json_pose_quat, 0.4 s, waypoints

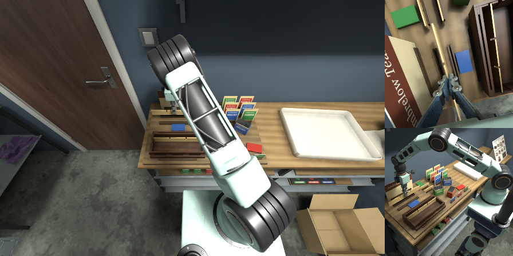R 588 242 915, 0 0 -100, -100 0 0, 3. Base. Head 0 55. Camera -8 135 1581, 57 0 -82, 0 -100 0
{"arm": {"position": [0.588, 0.242, 0.915], "rotation": [0.002, -0.707, 0.707, -0.001], "gripper": 0.003}, "base": [0.000, 0.000, 0.000], "head": [-0.001, 0.960]}

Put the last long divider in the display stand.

{"arm": {"position": [0.440, 0.221, 0.940], "rotation": [0.002, -0.707, 0.708, 0.003], "gripper": 0.000}}
